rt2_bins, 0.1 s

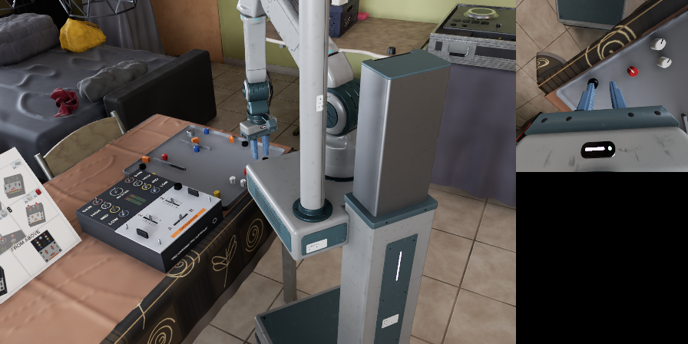R 402 90 54, 0 0 -100, -18 98 0, 28. Base. Camera -800 527 842, 78 -28 -56, -37 -93 -6

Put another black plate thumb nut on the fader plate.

0 129 125 128 128 128 137 191 128 128 128
